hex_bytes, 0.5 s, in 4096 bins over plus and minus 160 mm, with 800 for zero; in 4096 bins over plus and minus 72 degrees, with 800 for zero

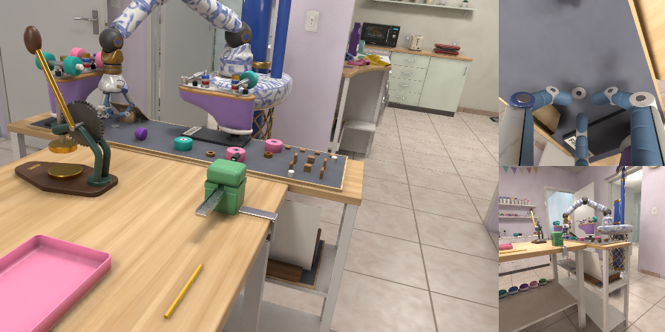R -425 417 1317, 0 100 0, -98 0 -19, 31, tips 0 -24 132, 20 12 133, -21 12 132. Base. Camera 1246, 4 39 92, 100 -10 0

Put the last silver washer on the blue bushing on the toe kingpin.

7BB7F39BC800800800C7C800800800800800800800800800800800800
